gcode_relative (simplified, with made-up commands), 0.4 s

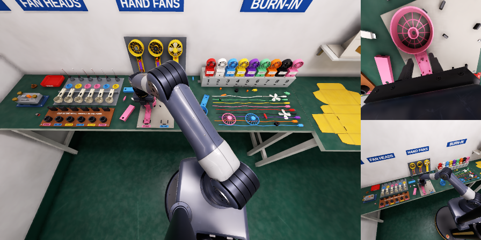R 474 428 48, 0 0 -100, 10 -99 0, 42. Base. Camera 7 163 743, 49 6 -87, 11 -99 0

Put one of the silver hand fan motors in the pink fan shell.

G91 G1 X-0.5 Y0.0 Z40.3
